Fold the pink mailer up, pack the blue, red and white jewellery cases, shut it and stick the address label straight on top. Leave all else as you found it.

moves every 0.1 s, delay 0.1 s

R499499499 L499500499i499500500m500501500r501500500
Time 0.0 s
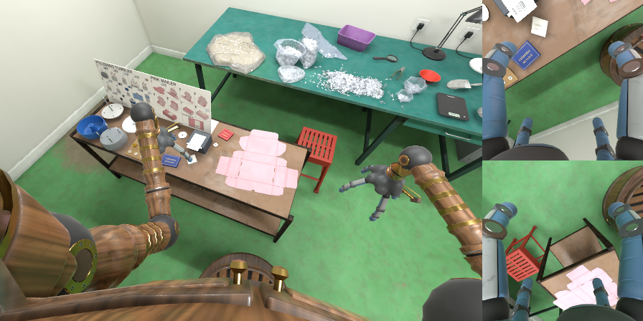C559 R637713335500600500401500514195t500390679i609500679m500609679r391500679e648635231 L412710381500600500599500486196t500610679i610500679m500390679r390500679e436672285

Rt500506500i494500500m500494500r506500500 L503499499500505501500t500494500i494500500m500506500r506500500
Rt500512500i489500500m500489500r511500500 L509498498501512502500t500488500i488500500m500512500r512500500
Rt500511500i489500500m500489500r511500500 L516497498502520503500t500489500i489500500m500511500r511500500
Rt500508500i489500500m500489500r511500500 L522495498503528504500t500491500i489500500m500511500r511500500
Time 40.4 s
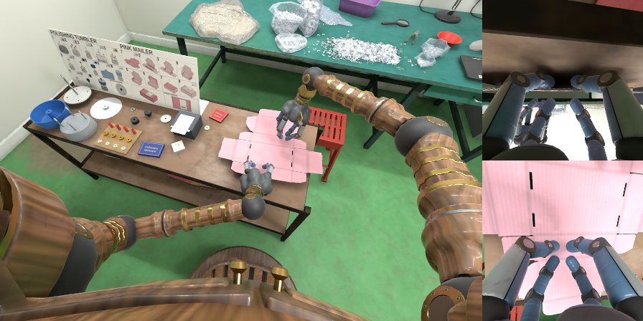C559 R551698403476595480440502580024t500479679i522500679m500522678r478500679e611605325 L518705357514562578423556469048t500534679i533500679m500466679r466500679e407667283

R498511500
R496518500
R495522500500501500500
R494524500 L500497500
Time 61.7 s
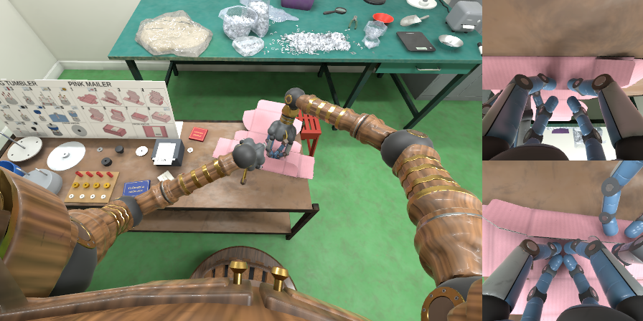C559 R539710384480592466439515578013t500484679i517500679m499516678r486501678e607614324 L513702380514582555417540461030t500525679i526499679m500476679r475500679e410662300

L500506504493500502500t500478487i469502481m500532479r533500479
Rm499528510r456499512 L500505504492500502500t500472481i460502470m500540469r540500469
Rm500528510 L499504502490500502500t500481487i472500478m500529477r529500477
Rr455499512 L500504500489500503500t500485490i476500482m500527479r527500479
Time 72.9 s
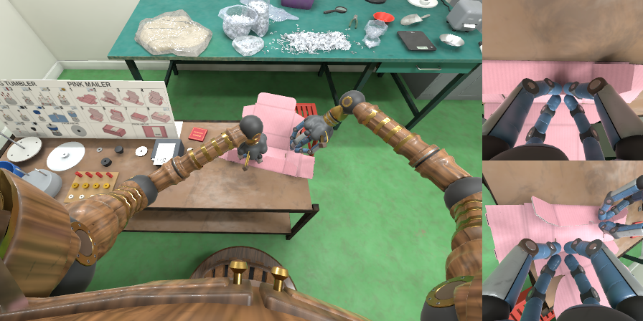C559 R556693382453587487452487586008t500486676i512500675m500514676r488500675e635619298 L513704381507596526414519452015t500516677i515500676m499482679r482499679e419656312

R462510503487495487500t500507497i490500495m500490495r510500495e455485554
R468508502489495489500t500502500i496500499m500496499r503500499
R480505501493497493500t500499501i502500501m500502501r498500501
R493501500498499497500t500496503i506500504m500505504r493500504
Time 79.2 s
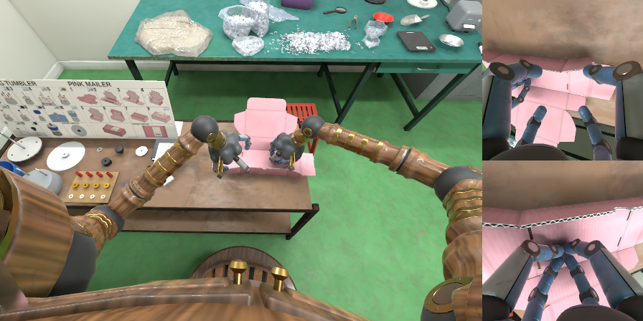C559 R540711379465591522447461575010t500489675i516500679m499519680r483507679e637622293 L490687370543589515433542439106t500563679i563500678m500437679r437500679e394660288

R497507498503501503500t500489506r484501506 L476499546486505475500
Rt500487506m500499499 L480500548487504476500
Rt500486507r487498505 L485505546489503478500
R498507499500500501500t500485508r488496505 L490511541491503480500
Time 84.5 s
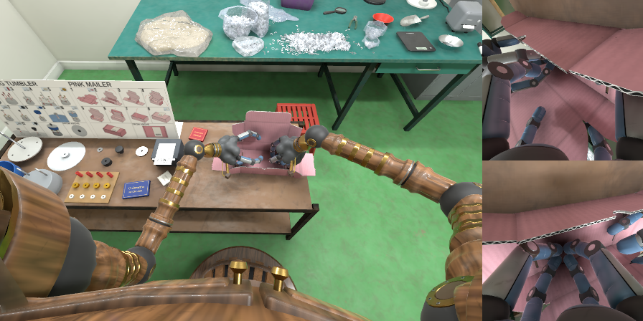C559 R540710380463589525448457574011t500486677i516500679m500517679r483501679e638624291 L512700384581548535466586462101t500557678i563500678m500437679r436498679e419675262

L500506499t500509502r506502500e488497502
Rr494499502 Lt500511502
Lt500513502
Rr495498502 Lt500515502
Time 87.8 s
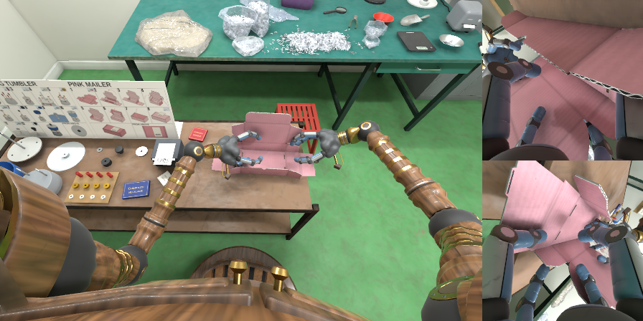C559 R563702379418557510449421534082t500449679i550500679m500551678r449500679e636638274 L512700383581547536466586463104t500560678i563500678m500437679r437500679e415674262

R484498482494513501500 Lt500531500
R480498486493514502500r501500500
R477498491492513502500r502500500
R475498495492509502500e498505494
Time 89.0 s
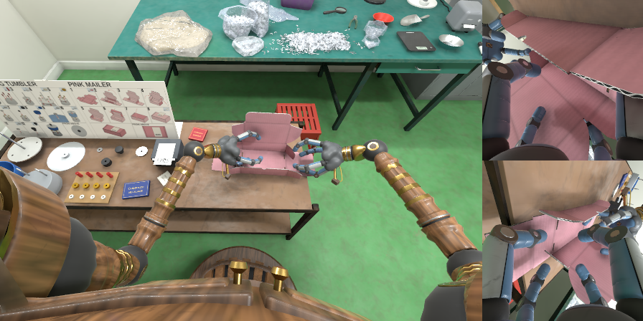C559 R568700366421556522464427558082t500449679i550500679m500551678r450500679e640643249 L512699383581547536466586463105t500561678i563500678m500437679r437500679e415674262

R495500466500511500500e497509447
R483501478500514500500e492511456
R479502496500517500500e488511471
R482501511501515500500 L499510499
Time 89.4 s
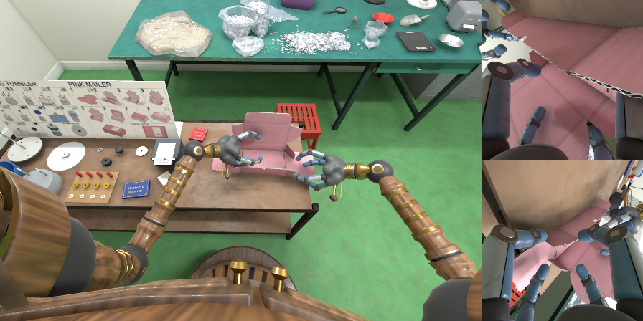C559 R563701358427556539478427564082t500449679i550500679m500551678r449500679e637647230 L512699384581547536466587463105t500561678i563500678m500437679r437500679e416674263

R491500520502509499500
R497500523502505499500
R495500523
R489500520501498500500
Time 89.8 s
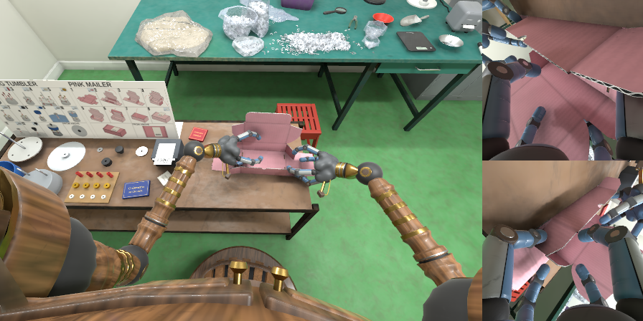C559 R560701368432556547483425564082t500449679i550500679m500551678r449500679e634650234 L512699384581547536466586463105t500561678i563500678m500437679r437500679e416674263

R484500516501493500500
R480500511500488500500
R477500508500486500500
R475500505501487500500
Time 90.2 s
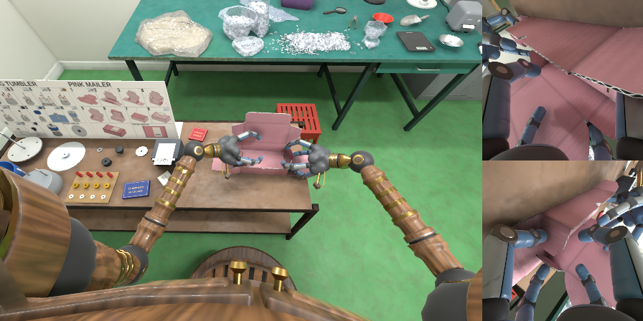C559 R552701373425556535473425561082t500449679i550500679m500551678r449500679e633649248 L512699384581547536466586463105t500561678i563500678m500437679r437500679e416674263

R474500503501489500500
R474500502501491500500e496498523 Lt500530501r503501500
R475500501501493500500r501500500e496498520
R480500501501495500500t500500501
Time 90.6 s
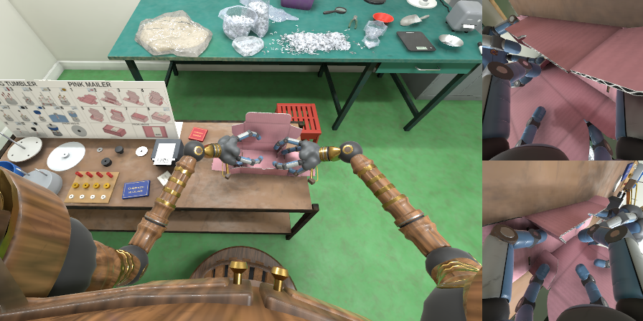C559 R541701373420556524464425555082t500449679i550500679m500551678r449499679e632648259 L512699384581547536466586463105t500561678i563500678m500437679r436500679e416674263

R487499500501497500500
R493499500
Rr500501500 Lr504502499
hold
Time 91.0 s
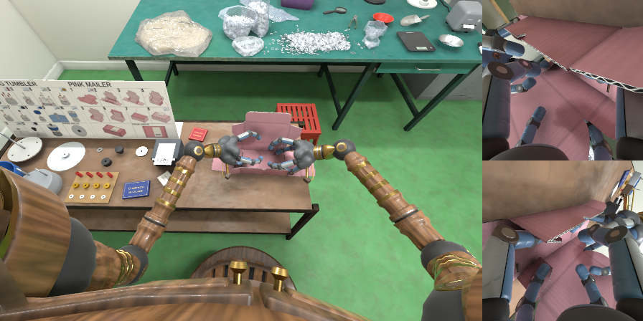C559 R538701374420555523463424554082t500449680i550500679m500551678r450499679e631649261 L512699384581547535466586463105t500561678i563500678m500437679r436500679e416674263

Lr505502499
hold
Rt500500499
Lt500529500
Rr499502500
R499500500500499500500
Rt500499500 Lt500529501
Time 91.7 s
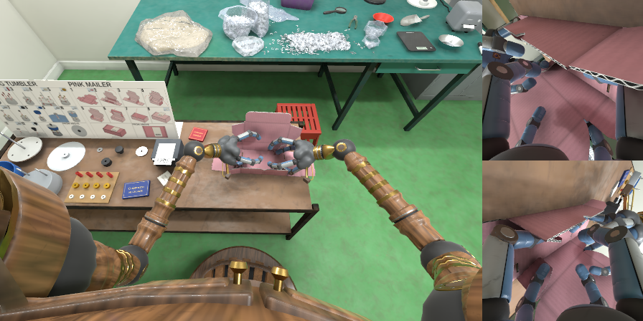C559 R538701374420555523463424554082t500450678i550500679m500551678r450500679e630649261 L512699384581547535466586463105t500561678i563500678m500437679r436500679e416674263

hold
hold
hold
Lr506502499
Rt500499501r499501501
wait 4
Rr500501500
hold
hold
Rt500500499r500501499
hold
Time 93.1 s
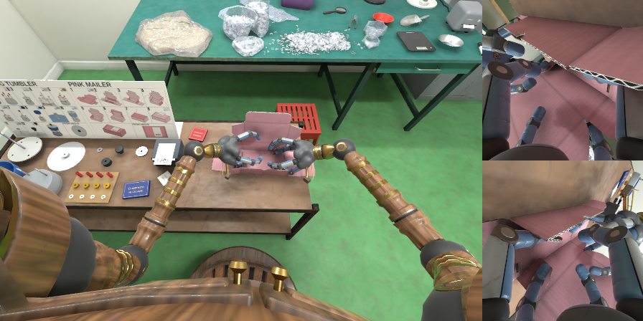C559 R538701374420555523463424554083t500449679i550500679m500551678r449500679e630649261 L512699384581547535466586463105t500561678i563500678m500437679r436500679e416674263

hold
Rr499500500
Ri499500500m500499500r501500500
Rt500504499i493500498m500493498r507500498
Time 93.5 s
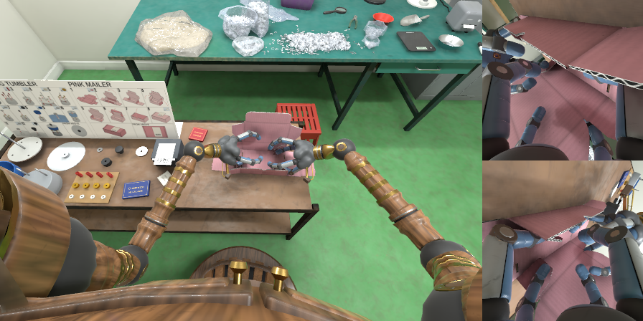C559 R538701374420555523463424553082t500449678i550500679m500551678r450500678e630649261 L512699384581547535466586463105t500561678i563500678m500437679r437500679e416674263

Rt500508498i487500497m500487497r513500497
Rt500510498i486500496m500486496r514500496 Lr506502499
Rt500505499i494500498m500493498r506500498
Rt500499501i502500501m500502501r498500501
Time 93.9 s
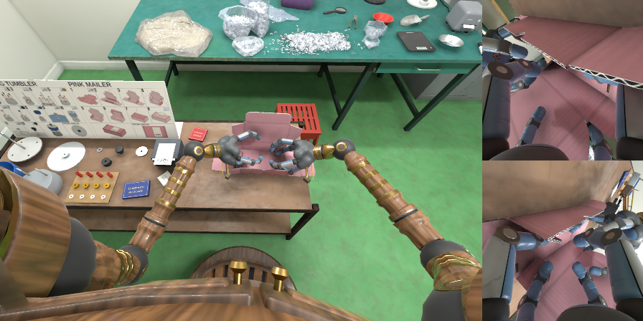C559 R538701374420555523463424553060t500458676i537500675m500538675r463499675e630649261 L512699384581547536466586463105t500561678i563500678m500437679r437500679e416674263

Rt500496501i507500502m500506502r493500502
Rt500495501i507500502m500507502r492501502
R500500499t500496501i506500502m500506502r493501502
R501500499t500497501i505500501r494501502
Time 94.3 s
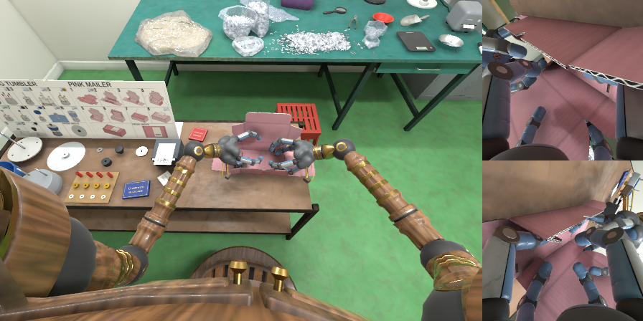C559 R538701373420555523463424553072t500453678i545500678m500545678r456500677e630649261 L512699384581547536466586463105t500561678i563500678m500437679r437500679e416674263

Rt500497501m500503501 Lr506502500
Rm500503501r496500501
Ri502500501
hold
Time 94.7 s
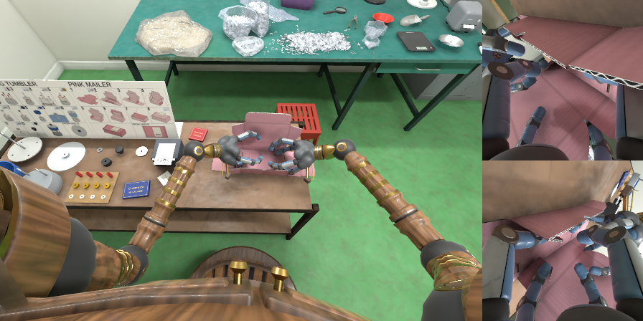C559 R539701373420555522463424553077t500452678i548500678m500548679r453500678e631649261 L512699384581547536466586463105t500561678i563500678m500437679r437500679e416674263

Lr505502499
R505499500m500501500
R513499499499500500500r498500501
R520499499
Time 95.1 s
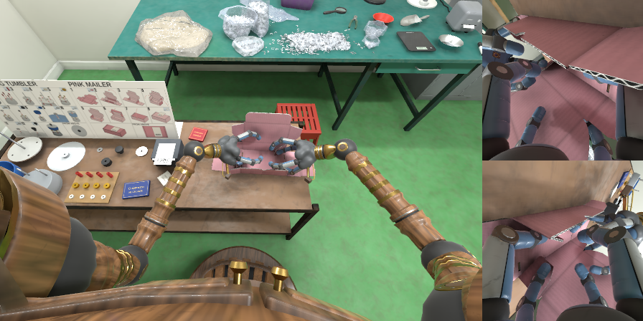C559 R541701373420556522463425554078t500451678i549500679m500549679r452500678e631648260 L512699384581547536466586463105t500561678i563500678m500437679r437500679e416674263

R523499499499500500500
R524499498498500500500e508494498 Lr504502499
R523499498498500500500e509492499
R521499499498500500500
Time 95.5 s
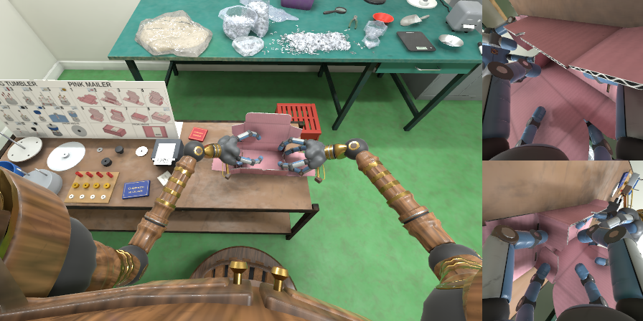C559 R552701373420556521463426556079t500451678i549500679m500549679r451500679e634646258 L512699384581547536466586463105t500561678i563500678m500437679r437500679e416674263

R517499500t500498500i502500500m500502500r498500500
R509499499499500500500
R503499500m500501500
R500500500 Lt500528502
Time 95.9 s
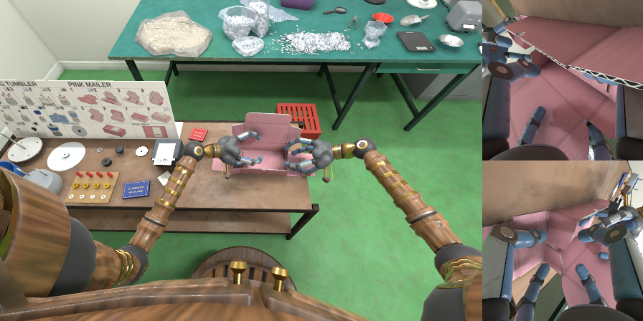C559 R557701373420556520463426557082t500449678i551500679m500551679r449500679e636645258 L512699384581547536466586463105t500561678i563500678m500437679r437500679e416674263

hold
Lr503501499
R506500500498500499500t500504501i495500500m500495500r505500500
R518501500495500499500
R533502501492499499500t500504500i495500500m500495500r505500500 Lr503501500
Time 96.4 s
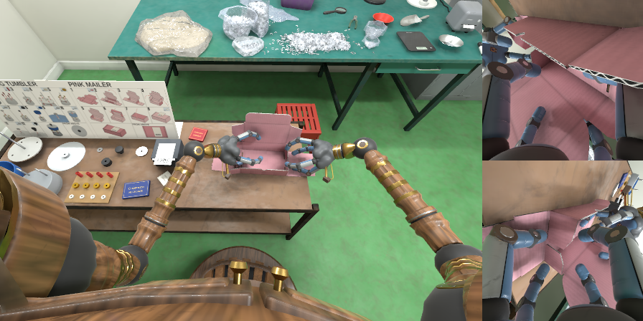C559 R559701373420557519463428558078t500451679i549500679m500549679r451500679e637643259 L512699384581547535466586463104t500561679i563500678m500437679r437500679e416674263

R548502502489498499500t500504499i494500499m500494499r506500499e515478520
R553505502487498498500t500512496i484500495m500484495r516500495e515475524 Lt500529501
R550509502488499497500t500503499i495500499m500496499r505500499e509479525
R536515501491499497500t500498501i504500501m500504501r496500501e502487522 Lt500529500
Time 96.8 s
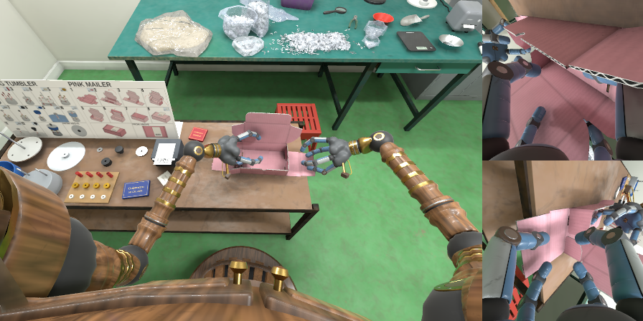C559 R582704373421561507460441570056t500461677i536500676m500536676r464500676e642634267 L512699384581548535465586463104t500561679i563500678m500437679r437500679e415674263

R518524500495499497500e496496517
R500526500498500497500
R488518501499500497500m500502501
R481507501
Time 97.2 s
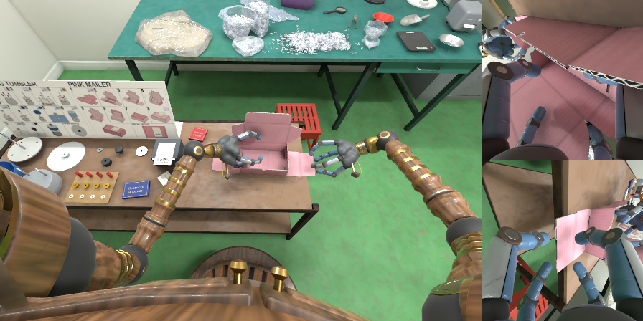C559 R586713373423564503458446573068t500456679i544500678m500544678r456500678e639635272 L512699383581547536466586463104t500561678i563500678m500437679r437500679e415674262

R480497501 Lr503502499
R484488500
R490480500
R492474500500501500500e509492496
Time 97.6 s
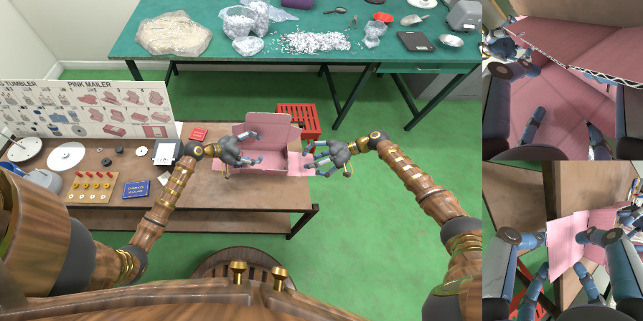C559 R579709373424565503457446573070t500456679i544500678m500545679r456500678e640635272 L512699384581547536466586463105t500561678i563500678m500437679r437500679e415674262

R488471500500502501500e509492495 Lr503502500
R484470501501502504500e504498494
R484470501501502510500e498505495
R482471500501501515500
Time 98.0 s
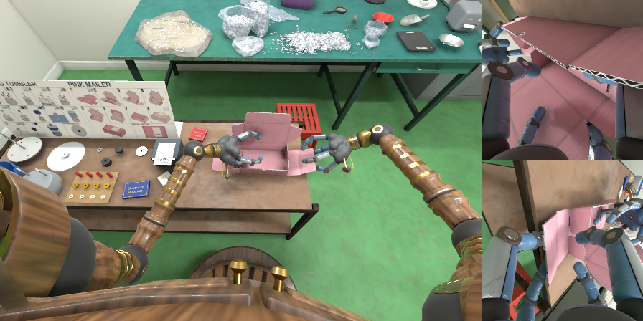C559 R574698374422562505461444573070t500455679i544500678m500545679r455499679e642633269 L512699384581547536466586463105t500561678i563500678m500437679r436500679e415674263

R480473499501500519500r500501500
R481478498501500519500
R485485498501500515500r500501500
R490491498501500509500
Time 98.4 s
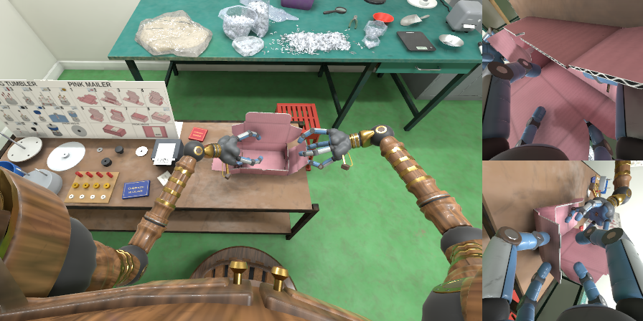C559 R566686374409540507477435573070t500455679i544500678m500545679r454499679e637641266 L512699384581547536466586463105t500561678i563500678m500437679r436500679e415674263

R495496499r502501500
Rr502502500
hold
Lr504501499
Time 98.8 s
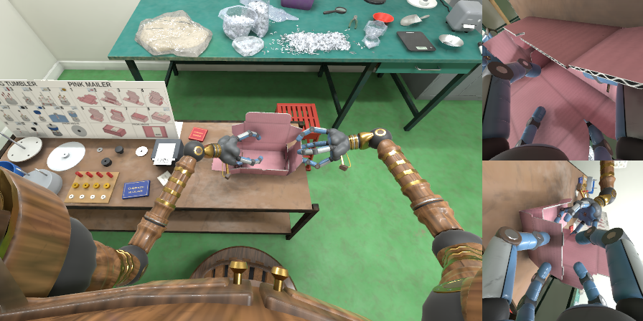C559 R564685373407535507480434572070t500455679i544500678m500545679r454500679e636642266 L512699384581547536466586463105t500561678i563500678m500437679r436500679e415674263

R495499500500500502500r502501500
R490497500500500503500e496502503 L499510498e493498502
R483496500500500505500e494504503 Le488496504
R476495501501500507500 Le487496504
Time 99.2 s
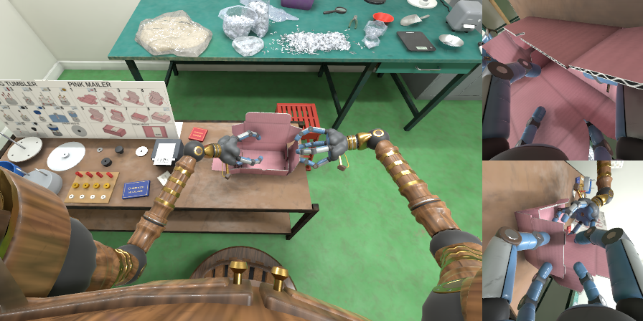C559 R560684374405531507484433573070t500455679i544500678m500545679r455501679e634643266 L512699383581547536466586463104t500561678i563500678m500437679r437500679e413673263

R473497501501500507500 L499509497t500529500e488497504
R473500501501500505500r501499499 Le488496504
R480502501500500505500
R490504500500500505500r500499500
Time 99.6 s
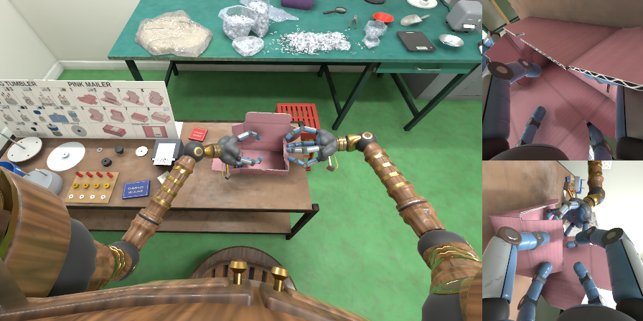C559 R550683374403523507489431572069t500456678i544500678m500545679r457500678e629648267 L512699383581547536466587464105t500561678i563500678m500437679r436500679e409672265

R501507499501500504500
R510511499501500503500t500498501r499500500
R514517499r499500500
R513522498t500496501
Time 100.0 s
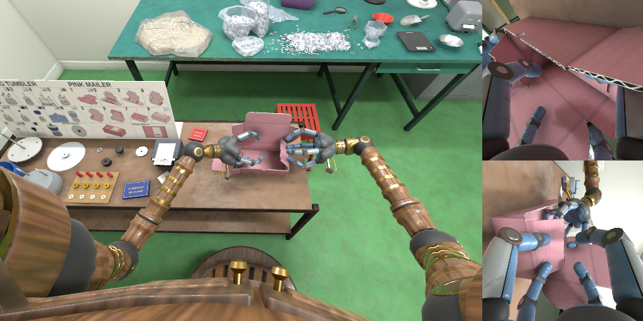C559 R554688374402518507492430571066t500459678i544500678m500545679r457500678e626649268 L512699383581547536466587464105t500561678i563500678m500437679r436500679e409672265

R508521498t500495502r498500501
R503517499t500494502r497499501 Lr505502499
R501510500t500496502 Lr505502500
R500505499t500499500r497499501
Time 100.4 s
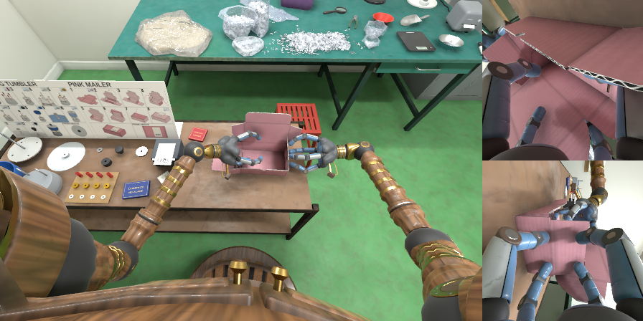C559 R557695374402518507492430571072t500453680i544500678m500545679r455500679e624650269 L512699383581547536466587464105t500561678i563500678m500437679r437500679e409672265

Rt500501500
Rt500502499r500499500
R499499500 Lr505501499
Rr501500500
Lt500528501
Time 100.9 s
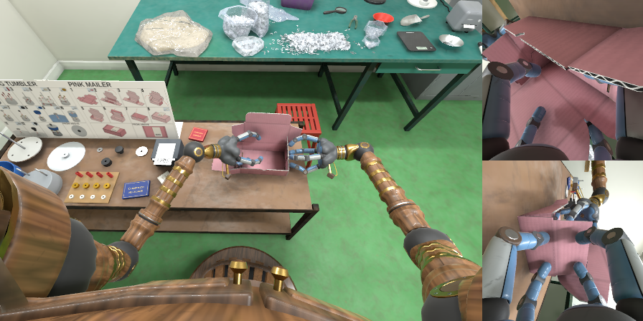C559 R557695374402518507492430571070t500455679i544500678m500544679r455499679e624650269 L512699383581547536466587464105t500561678i563500678m500437679r437500679e409672265

R499499500m500501500
Re503497503
hold
Rr501501500
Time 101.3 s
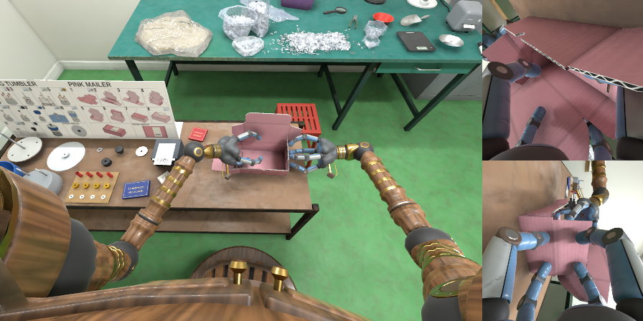C559 R557695374402518507492430571070t500455679i544500678m500545679r455500679e625650269 L512699383581547536466587464105t500561678i563500678m500437679r437500679e409672265

Lr504501499
hold
Rr500501500 L500510498
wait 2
L501510498
Rr500502499
hold
Rr500501500
Rr500499500 L500510498r504500500
R499499500500500499500t500501500m500499500r500499501 Lt500529502
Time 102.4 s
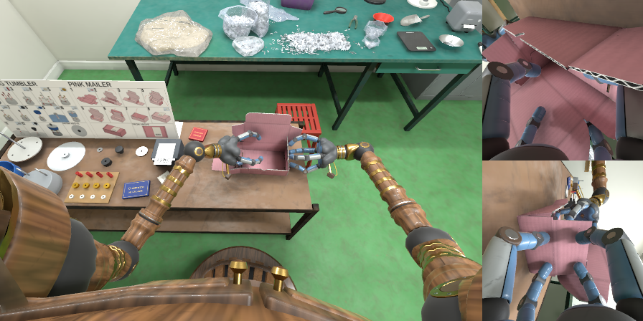C559 R557695374402518507492430571070t500455679i544500678m500545679r456501678e625650270 L512699383580547536465586463105t500561678i563500678m500437679r437500679e409672265

R498499500499500493500t500504499i495500499m500494499r504499499 Lr503500500
R495499500499500486500t500501500i500500501m500499500r500499500 L501511498
R492499500498500477500 Lt500529501
R490500500498500471500t500502501i499500501m500499501r501500501e531469506 L501510498
